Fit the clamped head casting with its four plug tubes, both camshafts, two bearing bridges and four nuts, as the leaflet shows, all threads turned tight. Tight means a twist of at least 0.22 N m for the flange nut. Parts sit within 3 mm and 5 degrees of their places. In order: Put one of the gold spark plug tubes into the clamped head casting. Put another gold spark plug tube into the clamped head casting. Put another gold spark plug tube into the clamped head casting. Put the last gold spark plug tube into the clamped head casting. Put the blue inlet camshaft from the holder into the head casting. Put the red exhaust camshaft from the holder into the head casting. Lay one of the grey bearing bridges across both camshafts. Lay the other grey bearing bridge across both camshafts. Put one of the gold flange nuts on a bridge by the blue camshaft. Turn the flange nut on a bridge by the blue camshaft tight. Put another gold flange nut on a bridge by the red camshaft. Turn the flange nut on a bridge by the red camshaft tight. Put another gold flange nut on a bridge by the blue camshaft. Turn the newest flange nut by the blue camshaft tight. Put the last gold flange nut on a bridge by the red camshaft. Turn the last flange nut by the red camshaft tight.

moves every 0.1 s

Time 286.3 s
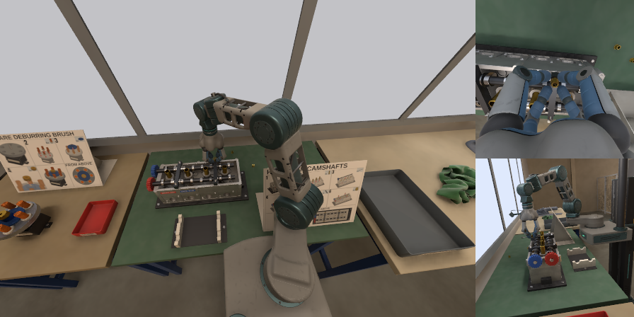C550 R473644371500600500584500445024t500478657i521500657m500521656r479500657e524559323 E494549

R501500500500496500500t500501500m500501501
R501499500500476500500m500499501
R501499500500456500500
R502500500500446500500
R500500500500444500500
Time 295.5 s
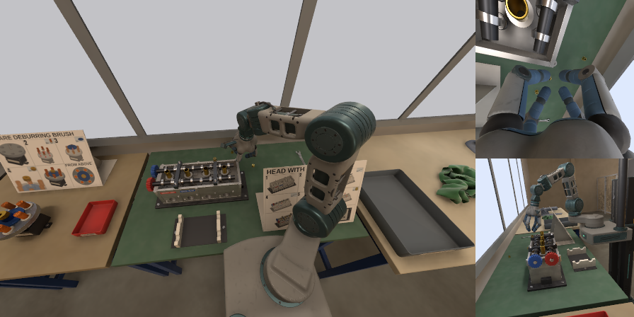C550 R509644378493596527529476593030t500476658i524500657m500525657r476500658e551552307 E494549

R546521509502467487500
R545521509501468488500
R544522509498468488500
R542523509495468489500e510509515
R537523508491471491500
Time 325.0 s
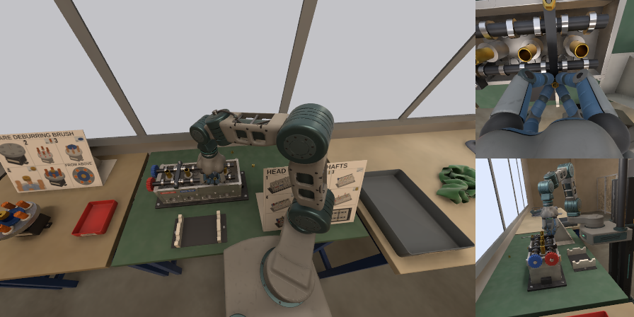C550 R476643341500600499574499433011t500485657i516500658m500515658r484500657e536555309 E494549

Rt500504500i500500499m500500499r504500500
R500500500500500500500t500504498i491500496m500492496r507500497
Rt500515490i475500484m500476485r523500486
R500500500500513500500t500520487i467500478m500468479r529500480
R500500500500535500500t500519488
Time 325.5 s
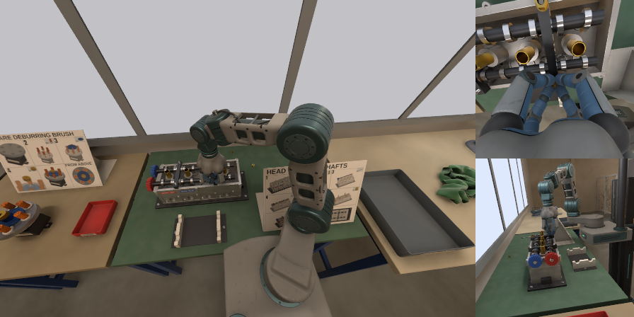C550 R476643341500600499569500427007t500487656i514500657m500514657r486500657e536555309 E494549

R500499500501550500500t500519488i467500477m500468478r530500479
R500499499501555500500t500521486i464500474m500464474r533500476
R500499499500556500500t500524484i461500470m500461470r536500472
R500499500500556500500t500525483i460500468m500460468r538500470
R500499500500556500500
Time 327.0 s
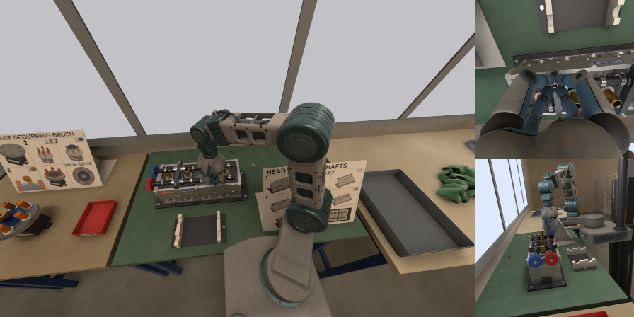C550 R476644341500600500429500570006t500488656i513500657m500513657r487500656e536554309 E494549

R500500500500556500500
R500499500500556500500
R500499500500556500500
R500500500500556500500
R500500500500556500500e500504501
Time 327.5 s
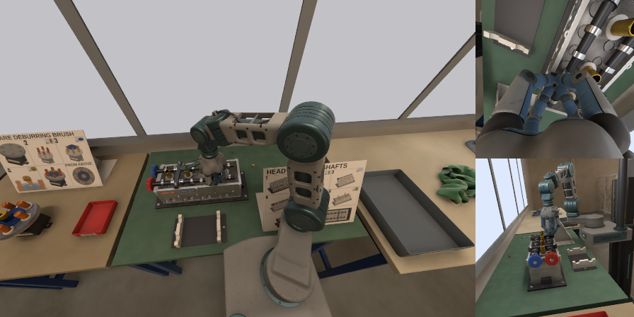C550 R476644341500600500526500597006t500488656i513500657m500513657r487500656e536553309 E494549

R500500500500556500500
R500500500500556500500r538500469
R500500500499556500500
R500500500499556500500
R501500500500556500500t500513493i478500487m500477487r521500487
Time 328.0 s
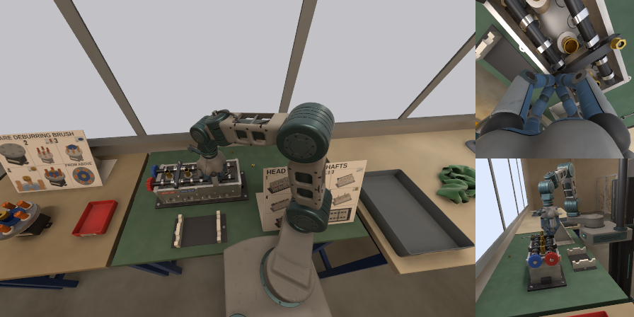C550 R476644341500600500599500515006t500488656i513500657m500513657r487500656e536554309 E494549

R501500500500556500500t500499500i501500500m500499500r499500500
R501500500500544500500t500498500i502500500m500502500r498500500
R500500500499521500500t500496500i504500500m500504499r496500500
Rt500494500i507500500m500507499r494500500
R500500500500500500500t500493501i507500500m500507499r494500500
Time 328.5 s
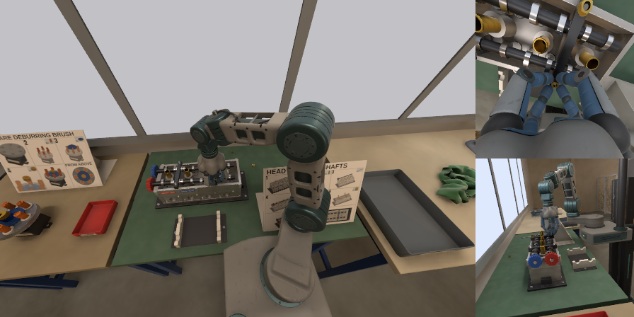C550 R476644341500600500594500465018t500482657i518500657m500519657r481500657e536554309 E494549

Rt500495501i507500500m500504500r496500500
hold
R500500500500487500500i501500500
R500499500500465500500i499500500
R500499500500450500500i498500500
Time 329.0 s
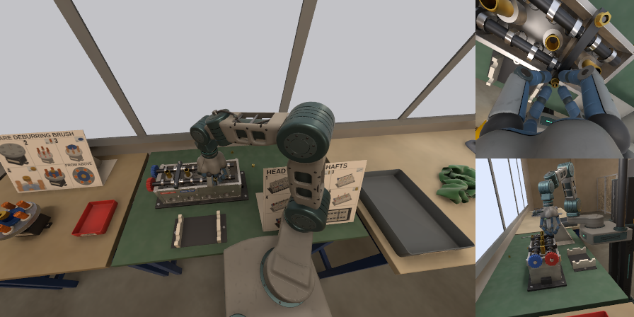C550 R476643341500600500600500499024t500479657i523500657m500522657r478500657e536554309 E494549

R500499500500445500500
R501500500500444500500
R501500500500444500500
R500500500500444500500
R500500500500444500500
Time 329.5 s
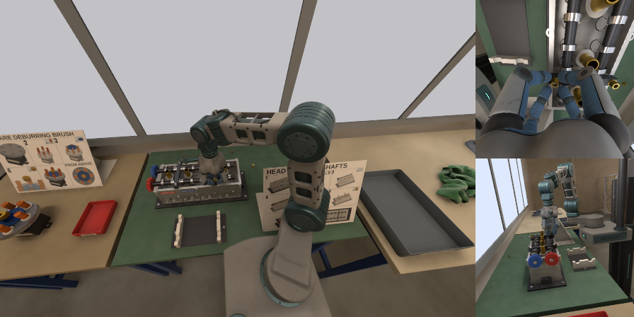C550 R476643341500600500550500586024t500479657i521500657m500522657r478500657e536553308 E494549

R500500500500444500500
R500500500500445500500
R500500500500445500500
R500500500500444500500
R500500500500444500500
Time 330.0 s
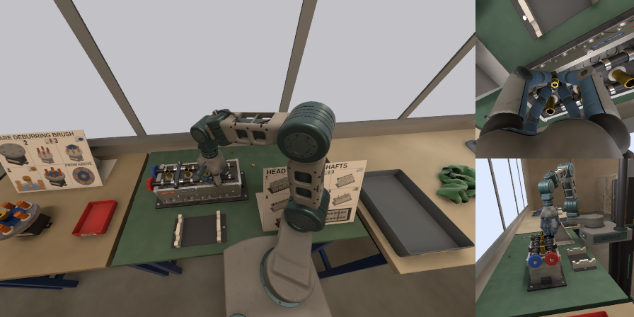C550 R476643341500600500450500587024t500479657i521500657m500522657r478500657e536553308 E494549

R500500500500444500500e500504501
R500500500500444500500
R500500499500444500500
R499500500500445500500
R499500500500445500500
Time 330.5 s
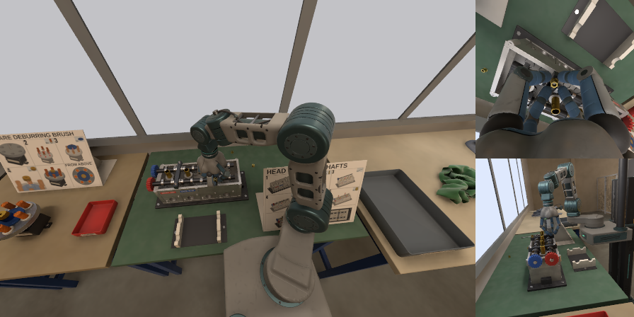C550 R476643341500600500400500500024t500479657i521500657m500522657r478500657e536554309 E494549

R501499500500444500500
R501499500500444500500
R500500500500444500500
R499500500501444500500
R500500500501444500500
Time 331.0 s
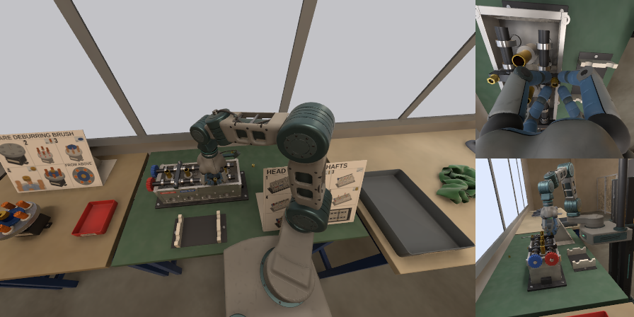C550 R476643341500600500451500413024t500479657i521500657m500522657r478500657e536554309 E494549

R500500499500445500500
R500501500500445500500
R500501500500444500500
R500501500500444500500t500505500i496500500m500496500r504500500
R500500500500444500500
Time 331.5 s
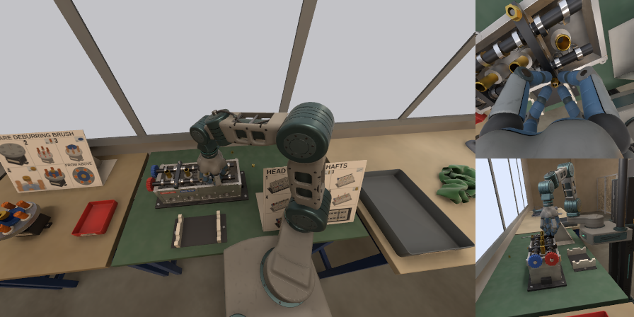C550 R476644341500600500551500414020t500481657i520500657m500520657r480500657e536554309 E494549

R500500500500457500500i496500500m500495500
R500500500500479500500t500505500i495500500m500495500r504500500
Rm500495500r504500500
Rt500502500i495500500m500495500
Rt500499500i501500500m500500499r504500501
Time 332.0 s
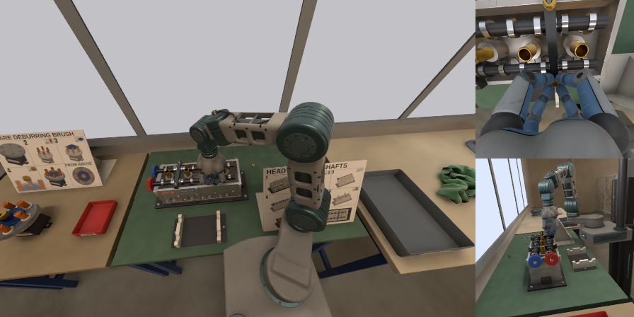C550 R476643341500600500574500433011t500485658i515500658m500516658r485500657e536554309 E494549

R501501500500513500500i500500499m500500499r504500500
R500501500500535500500t500502499i497500499m500497499r501500500e502503500
R500501500500551500500t500513493i481500490m500481490r515500490
R501500500500556500500t500523486i467500478m500466478r529500478
R500500500500556500500t500529481i459500468m500459468r539500468
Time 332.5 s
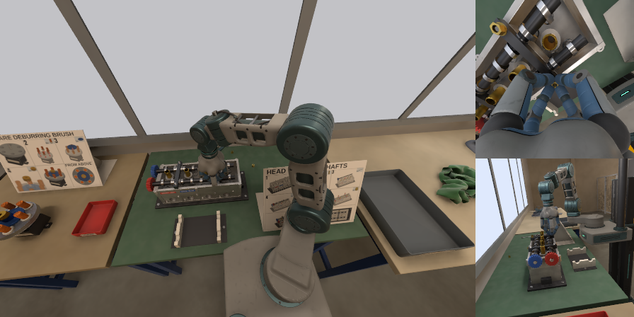C550 R476644341500600500507500400007t500487656i514500657m500513657r487500656e536554309 E494549

R500500500500556500500
R500499500500556500500t500527482m500461469r537500470
R500499500500556500500
R500499500500556500500
R500499499500556500500
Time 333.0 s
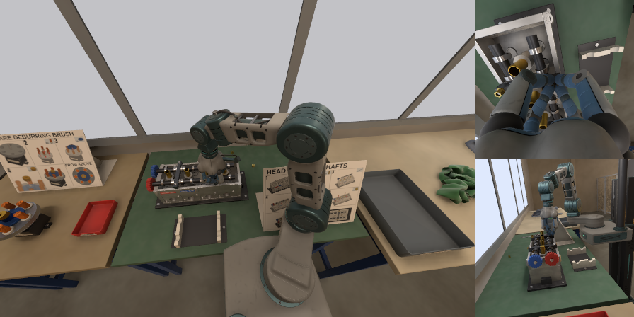C550 R476644341500600500417500445007t500487656i513500657m500513657r487500656e536554309 E494549

R500499499500556500500
R500499499500555500500
R500499499500555499500e501503500
R500499499500556499500
R500499500501556500500
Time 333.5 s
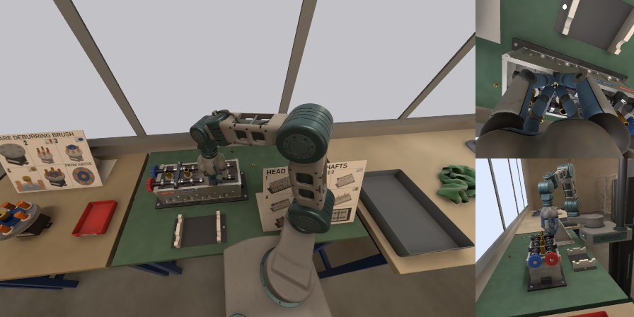C550 R476644341500600499406501535007t500487656i514500658m500513657r487500656e536555309 E494549

R500499500501556500500i459500466
R500499500501557500500
R502500501500557500500i465500472r541500468
R502500501500557500500
R502500500500557500500
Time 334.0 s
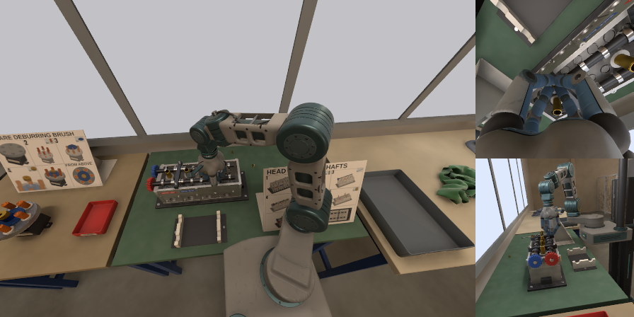C550 R476644341500600500495500600006t500488656i510500656m500513657r485500657e536554309 E494549

R503500500500556500500
R502500499499556500500
R502500499499556500500t500525483m499461469r542500466
R502500498499556500500m499461469r541500467
R501500497500556500500m498464471r542500466
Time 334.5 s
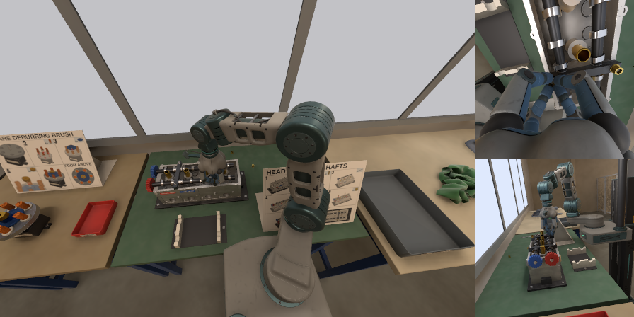C550 R477644342500600500578500563006t500483658i510500656m500509655r484500658e535554308 E494549

R498500495500556500500t499531481i466499473m498469475r542499465e501501499
R494500495501556501500t500519491i483500489m499486491r523500486e501503499
R491499496501556501500t500505498i503500502m500505503r498500501
R488499498501544502500t500505497i504500501m500507503r494500501
R485500499501522502500t500505497i505500500m500509503r492500501
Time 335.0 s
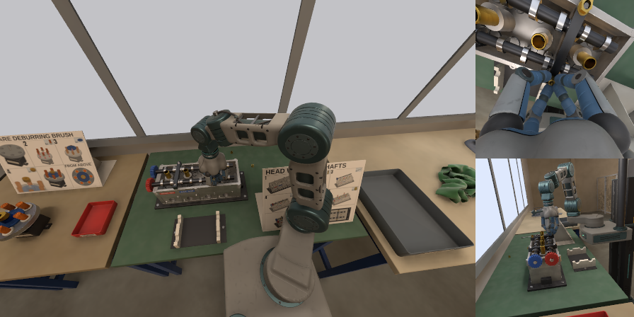C550 R477644341501600500595499468012t500480658i514500658m500511656r484500658e536554308 E494549

Ri507500500m500511502r493500500
Rt500499500i506500499m500509500r495500500
R500500500i506500499m500508500
R501500501i504500500m500505501
R503500501500497500500i501500501m500501501r500500499
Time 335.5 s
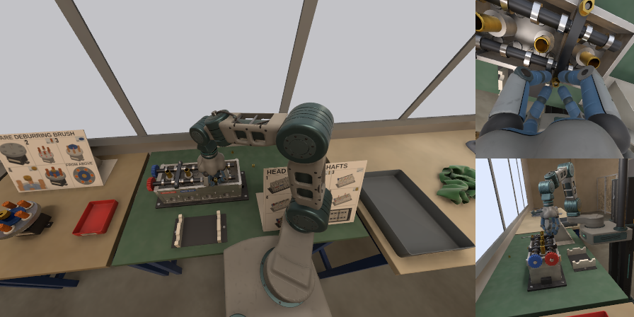C550 R476644341500600500594500466025t500478658i522500657m500522657r478500658e536554309 E494549

R502499501500477500500
R501499501499456500500
R500499501499446500500
R500500500500444501500
R500500499500444501500
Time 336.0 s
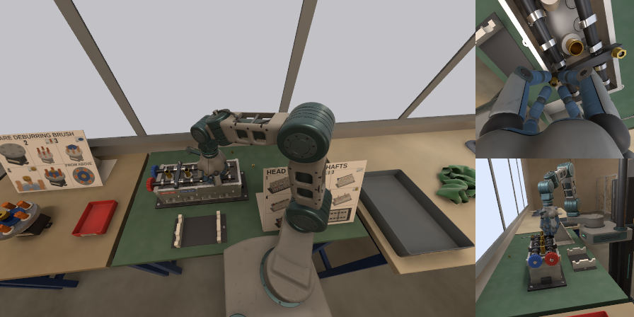C550 R477644341500600500587500549024t500478658i522500658m500521658r478500657e536554309 E494549

R500500499500444500500
R499500500500444500500
R499500500500444500500
R500500500500444500500
R500500500500444500500
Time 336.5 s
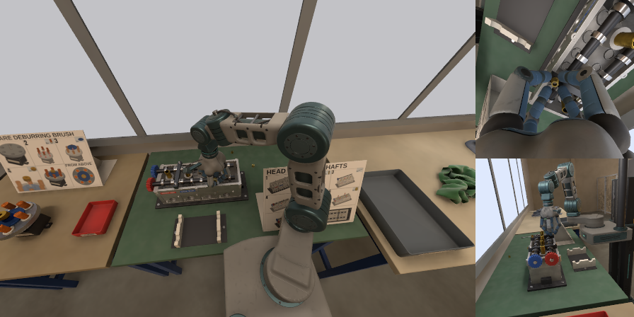C550 R477644341500600500500500600024t500478658i522500658m500521658r478500657e536554309 E494549

R500500500500444500500
R500500500500445500500
R500500500500445500500
R500500500500444500500
R501500500500444500500e502504500
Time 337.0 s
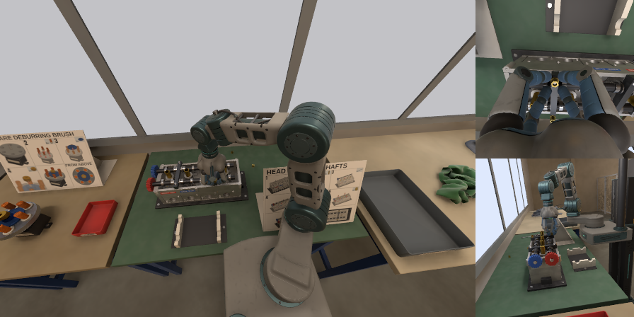C550 R477644341500600500413500550024t500478658i522500658m500521658r478500657e536554309 E494549

R501500500500444499500
R501499500500444500500
R499500500500444500500
R499500500500445500500
R500500500500445500500
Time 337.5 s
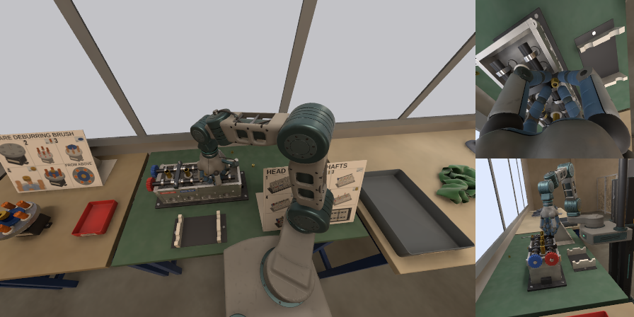C550 R477643341500600500414500449024t500479658i522500658m500521658r478500657e536554309 E494549

R500500500500444500500
R500500500500444500500
R500500500500444500500
R500500500500444500500
R500500500500445501500
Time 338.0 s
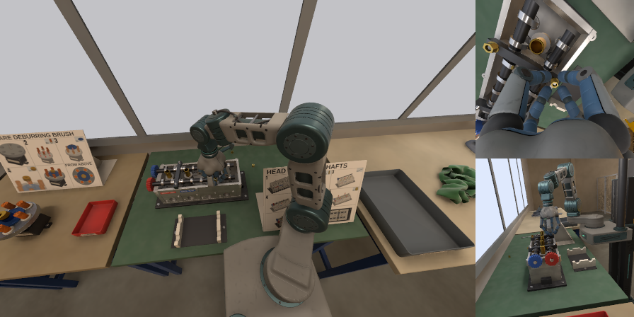C550 R477643341500600499502499400024t500479658i522500658m500521658r478500657e536554309 E494549

R500501500500445501500t500506500i494500500m500495500r504500501
R500501500500444500500
R500500499500448500500t500505500i494500500m500494500r504500501
R500500500500468500500t500505500i494500500m500494500r506500500
R501500500500488500500t500501500i494500500m500494500r506500500
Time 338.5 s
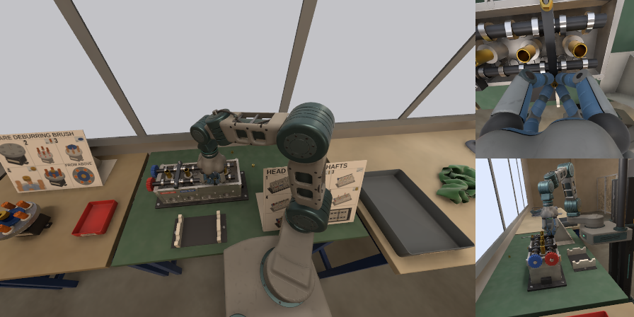C550 R477643341500600500573500431012t500485658i515500658m500516658r483500658e536554309 E494549

Ri494500499m500494499r506500499
Rt500507497i490500495m500490495r510500495
R500501500500505500500t500518490i475500483m500476484r525500484
R500501500500524500500t500527482i462500469m500463471r538500470
R500500500500544500500t500528480i460500466m500461467r540500467
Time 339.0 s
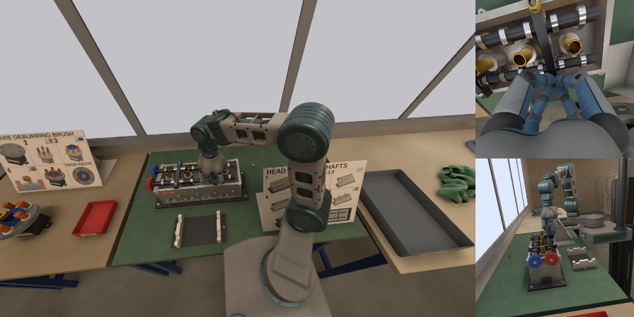C550 R477644341500600500556500417006t500487657i512500657m500512657r486500657e536554309 E494549

R500500500500554500500i461500467m500462468e502503500
R500500500501556500500
R500499500501556500500t500527482
R500499501500556500500
R500500501500556500500
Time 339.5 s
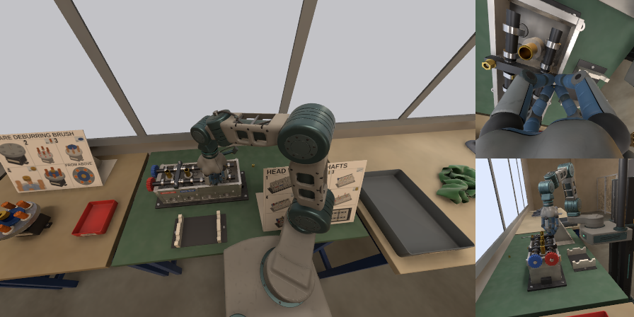C550 R477644341500600500456500410006t500487657i512500657m500512657r486500657e536554309 E494549

R500499501500556500500
R500500501500557500500
R501500502500557500500t500528481i462499468m500464471
R501500502500556499500
R502500501500556499500
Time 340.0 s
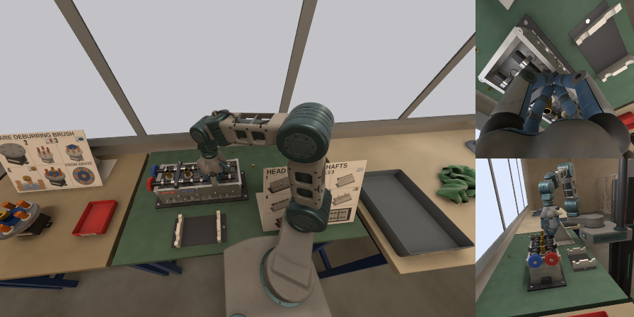C550 R476644341500600500400500493006t500486657i512500657m500511656r486500657e536554309 E494549

R502499501500557500500i461499468r539499469
R502500501500557500500
R502500501500556500500i462499469r539499469
R502500500500556500500i462499469r539499469e502503500
R502500500500556500500i462499468r539499469
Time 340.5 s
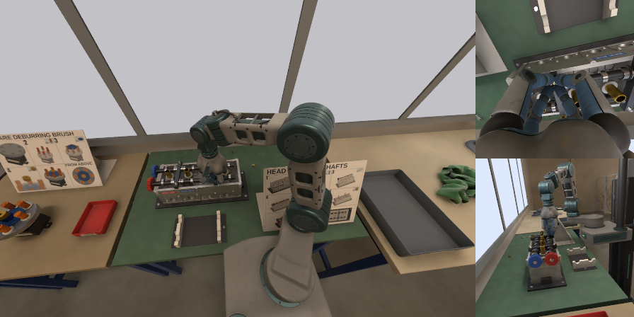C550 R476644341500600500437500577006t500486657i512500657m500512657r486500657e536554309 E494549

R502499500500556500500i461499468r538499469
R502499500500557500500i462498468m500462469r538498469
R503499500500557500500i464498471r540498468
R504499500499557500500i466498473r542498467
R504499499499557500500i467498473r542498467
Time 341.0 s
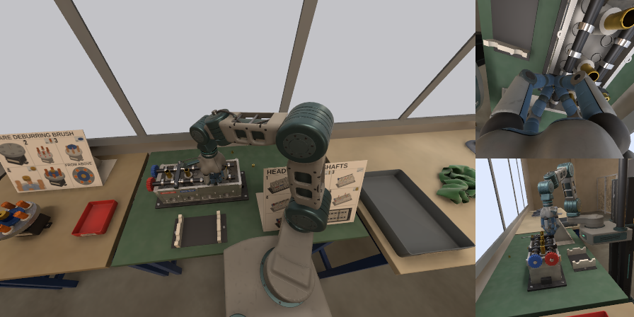C550 R476644342500600500545500589005t500487656i509500656m500512657r484500658e536554309 E494549

R504499498500556500500i467498473r542498467
R503500497500556500500i466498473m499464471r543498466
R500500496500557500500i467498473m499470476r542498466
R498502497500557500500t500525486i473498481m499482487r530498479
R499506499499557499500t500503499i493499496m500495497r506499497
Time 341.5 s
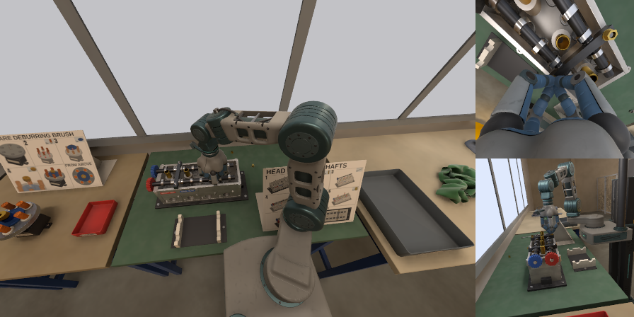C550 R477642342500600500599500515000t500489655i509500655m500505653r491500654e536553309 E494549

R498507499500552499500t500488503i511500502m500512503r488500503
R498507500500532499500i511500502m500514504e499504501
R500506500500512500500t500488503i509500501m500514505
Rt500496501m500516507r495500501
Rt500500499m500515505r498500500
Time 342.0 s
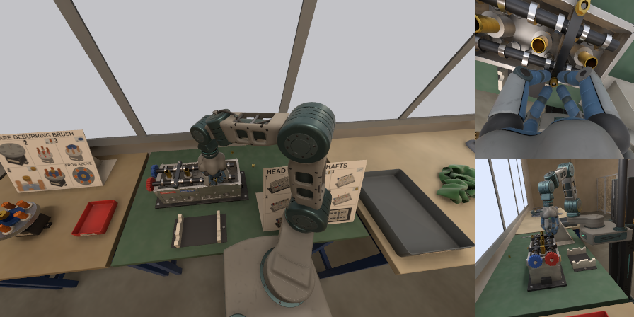C550 R477643341500600500594500465024t500477658i520500657m500520657r479500657e536554308 E494549

Rt500501499m500505501r499500500
Rm500500499
Rt500501500i501500500m500497499
R500499500
hold
hold
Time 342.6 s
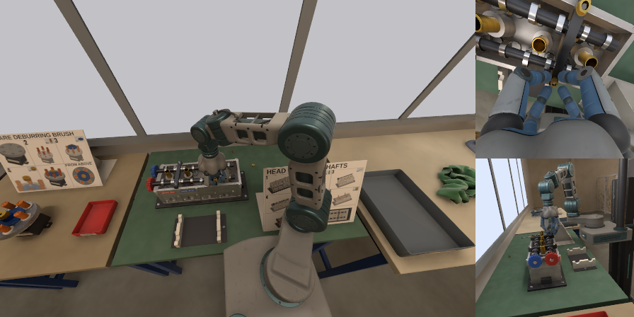C550 R477643341500600500594500465024t500479657i521500657m500522657r479500657e536554308 E494549

hold
R500500500500476500500
R500500500500453500500
R499499500500445500500
R499499500500444500500
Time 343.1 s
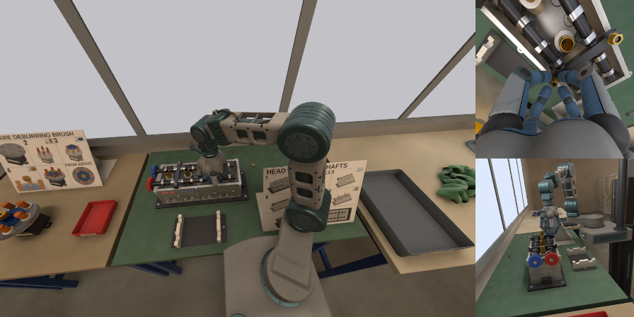C550 R476643341500600500595500530024t500479657i522500657m500522657r479500657e536554308 E494549

R500500500500444500500
R501501500500445500500
R500501500500445500500
R500501500500444500500t500504500i495500500m500496500r505500500
R500501500500444500500
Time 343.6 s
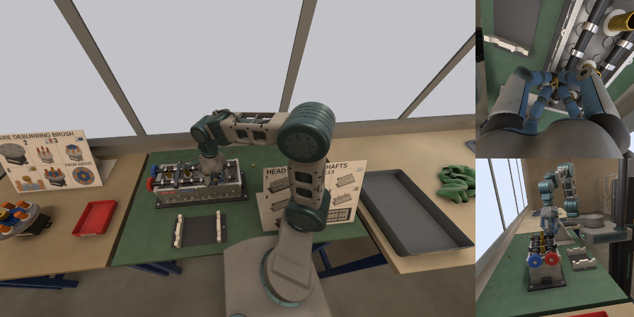C550 R477643341500600500521500598020t500481657i520500657m500520657r480500657e536554308 E494549

R500500500500448500500t500504500m500496500
R500500500500467499500t500505500i495500500m500496500r505500500
Ri495500500m500496500r505500500
R500500500500499500500t500505500i498500500m500496500r505500500
Rt500499500i501500500m500496500r500500499
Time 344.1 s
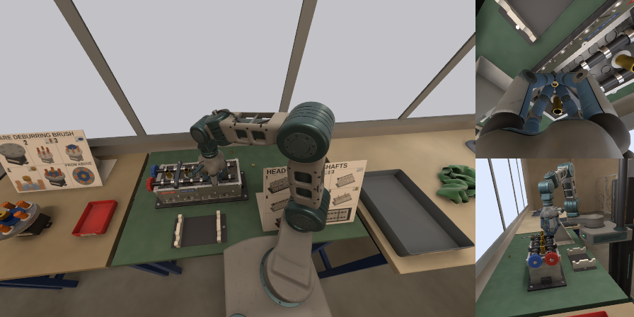C550 R476643341500600500482500598010t500485658i516500658m500515657r485500658e536554309 E494549

R500500500500504500500m500498500
R500500500500523500500t500511494i482500491m500485492r518500491
R500500500500544500500t500523487i467500479m500471480r533500479
R500500499500554500500t500529481i459500468m500461468r542500468
R500500500500556500500t500528481r539500469e502502500
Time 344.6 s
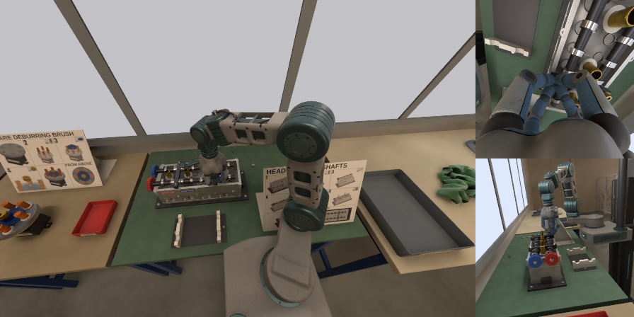C550 R477644341500600500545500589007t500487657i514500657m500513657r489500656e536553309 E494549

R500500501500557500500m500460467
R500500501500557500500t500526482i460500468
R502500502500557500500t500523485m500460467r539500468
R505501502500553500500
R505503501500534499500t500517488i464500471m500457466
